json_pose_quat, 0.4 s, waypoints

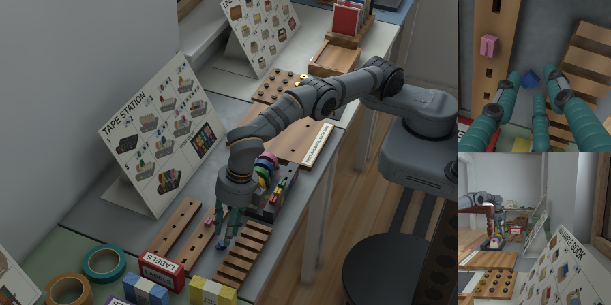R 442 520 42, 10 14 -98, -51 -84 -18, 35. Base. Camera -14 1418 1232, 33 -67 -67, -90 -44 -1
{"arm": {"position": [0.442, 0.520, 0.042], "rotation": [0.083, -0.959, 0.271, -0.031], "gripper": 0.035}, "base": [0.000, 0.000, 0.000]}

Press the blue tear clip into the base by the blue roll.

{"arm": {"position": [0.441, 0.521, 0.040], "rotation": [0.081, -0.959, 0.269, -0.028]}}
